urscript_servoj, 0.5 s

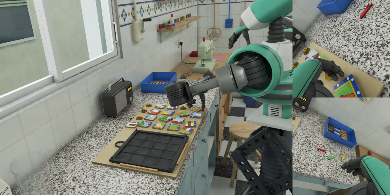R joints 93 99 -45 144 -80 91 -133, 295 -280 332, 0 -1 -100, 100 0 0, 96, tips 15 -12 123, 21 106 124, 4 106 125, -13 107 122, -28 104 102. L joints 73 28 -92 116 31 -85 87, 417 -17 32, 0 1 -100, -100 8 0, 70, tips 15 -4 125, 24 -89 126, 6 -89 125, -10 -40 66, -21 -39 60. Torso joints 317. Base. Camera -341 1153 638, 66 -67 -36, -73 -68 -8
servoj([1.6309, 1.7321, -0.7840, 2.5071, -1.3944, 1.5862, -2.3297]) # right
rq_move(0) # right
set_thumb([0.015, -0.012, 0.123]) # right
set_index([0.021, 0.106, 0.124]) # right
set_middle([0.004, 0.106, 0.125]) # right
set_ring([-0.013, 0.107, 0.122]) # right
set_little([-0.028, 0.104, 0.102]) # right
servoj([1.2667, 0.4867, -1.6136, 2.0227, 0.5466, -1.4774, 1.5139]) # left
rq_move(69) # left
set_thumb([0.015, -0.004, 0.125]) # left
set_index([0.024, -0.089, 0.126]) # left
set_middle([0.006, -0.089, 0.125]) # left
set_ring([-0.010, -0.040, 0.066]) # left
set_little([-0.021, -0.039, 0.060]) # left
set_torso([0.317])
set_base([0.000, 0.000, 0.0000])

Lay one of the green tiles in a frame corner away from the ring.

servoj([1.6297, 1.7307, -0.7849, 2.5054, -1.3962, 1.5860, -2.3303]) # right
servoj([1.2561, 0.4840, -1.6167, 2.0114, 0.5354, -1.4681, 1.5124]) # left
rq_move(68) # left
set_thumb([0.015, -0.005, 0.125]) # left
set_index([0.024, -0.090, 0.126]) # left
set_little([-0.021, -0.039, 0.059]) # left
set_base([0.000, 0.000, -0.0005])
